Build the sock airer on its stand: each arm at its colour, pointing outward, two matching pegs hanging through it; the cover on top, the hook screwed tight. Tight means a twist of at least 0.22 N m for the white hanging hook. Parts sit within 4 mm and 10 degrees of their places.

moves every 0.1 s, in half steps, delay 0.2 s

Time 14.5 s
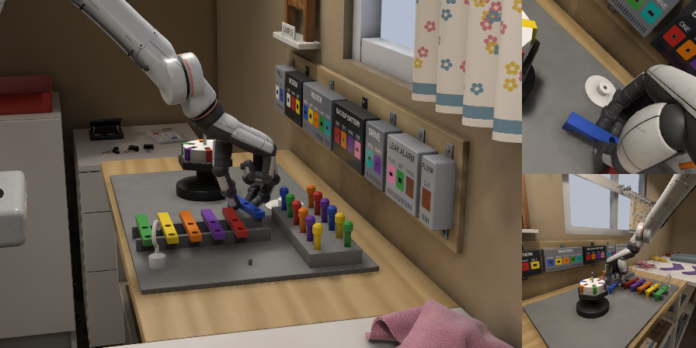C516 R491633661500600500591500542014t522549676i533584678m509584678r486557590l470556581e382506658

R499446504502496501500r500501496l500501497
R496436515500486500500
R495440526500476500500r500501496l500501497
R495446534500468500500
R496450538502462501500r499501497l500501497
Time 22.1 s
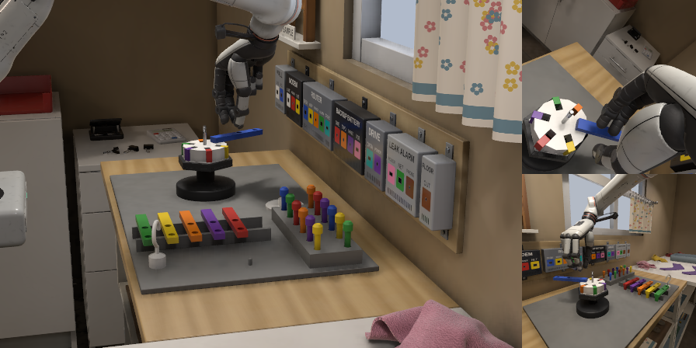C516 R485601708497600502457497590023t521544677i534588678m509589678r486558590l469557581e405520670

R499502446498538499500r500499502l500499502
R499502446500536500500l501499501
R499504446499536498500l501499501
R499504446499538498500
R499504446498538499500
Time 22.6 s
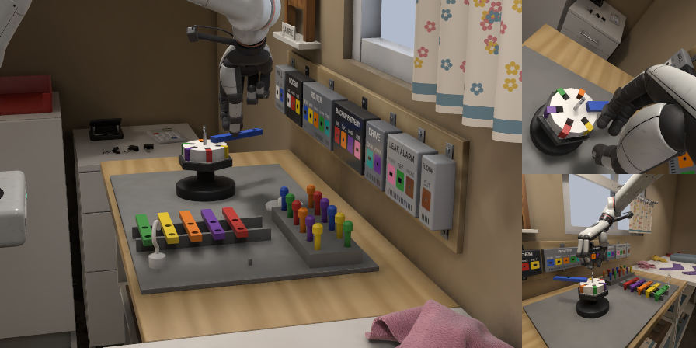C516 R485602692497600502495498600023t521544677i534588678m509589678r486557594l469556584e393511662

R499506446498536499500
R500508448499536498500
R498508448499538498500
R499508446498538499500
R499508446496538499500
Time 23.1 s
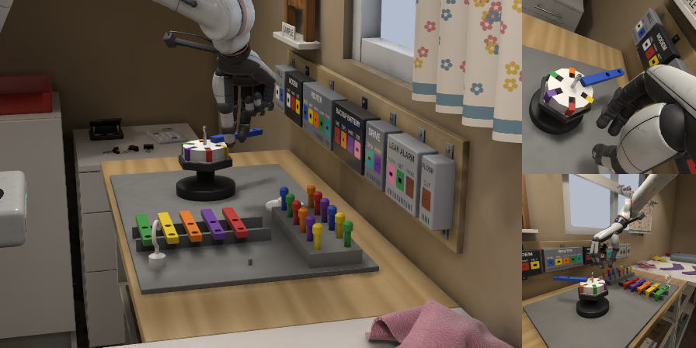C516 R486604679498600502528499596023t521544677i534588678m509589678r486557594l470555584e386508659

R499510446497536497500
R499512446499538498500
R498512448498538499500
R498512448498538499500
R498514448497536497500
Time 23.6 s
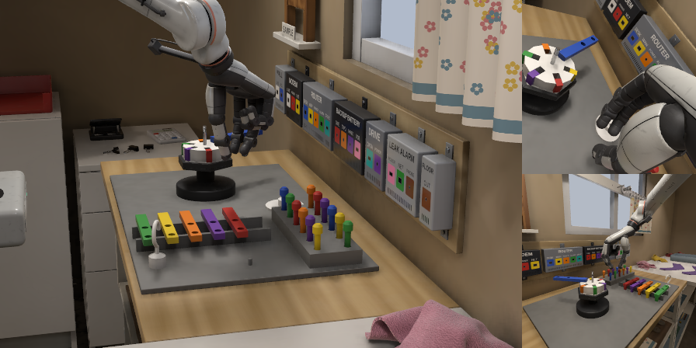C516 R486607664499600502560499580023t521544677i534588678m509589678r486557594l470555584e378505657

R499516446497536497500
R499518446496538499500
R500520448498538499500
R499522450498536499500
R500528448496536499500
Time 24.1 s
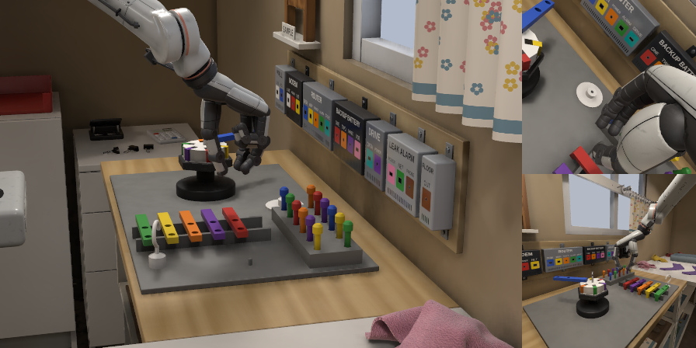C516 R486612649499600501585500553023t521544677i534588678m509589678r486557594l470555584e373503656

R499534458496530499500
R498534468497522497500
R499522483499512498500
R499508496498504499500
hold
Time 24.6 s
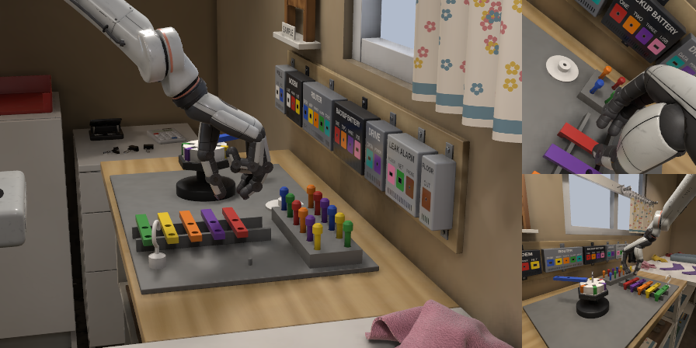C516 R486620637500600501597500526023t521544677i534588678m509589678r486557594l470555584e373503655

hold
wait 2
R499498502
hold
R499498502
hold
